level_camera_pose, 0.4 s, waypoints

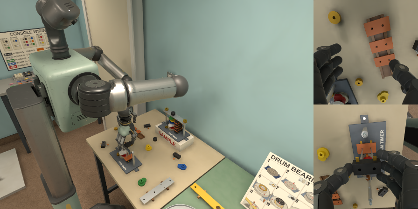R -164 787 842, 0 100 0, -78 0 -62, 45, tips 0 -30 145, 23 26 146, 0 32 147, -23 26 146. L -208 846 1121, -2 100 -2, 93 3 37, 83, tips 0 51 145, 23 -50 147, 0 -50 147, -23 -50 147. Base. Camera 939, 0 53 85, 100 0 0
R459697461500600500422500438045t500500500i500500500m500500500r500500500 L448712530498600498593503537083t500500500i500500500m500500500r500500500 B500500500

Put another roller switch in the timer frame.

R459697461500600500422500438030t500505499i500501500m500492499r500501500 L447717541498600498577503563084
